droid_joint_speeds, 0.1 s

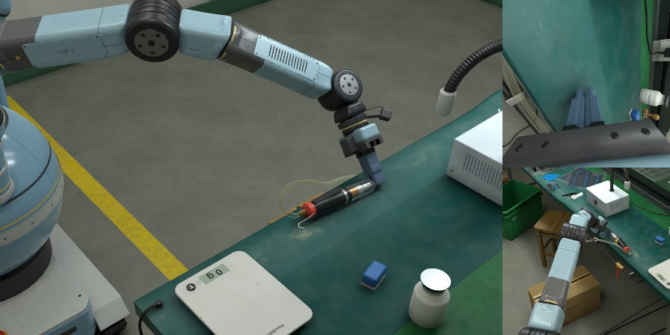R joints -45 73 13 46 113 -51 2, 897 667 780, 70 -8 -71, 71 -7 70, 4. Camera 1594 -306 1689, -61 52 -60, 64 77 1

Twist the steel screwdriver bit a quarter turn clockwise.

[-0.31, -0.02, -0.63, 0.24, -0.33, 0.20, 0.75, 1.00]
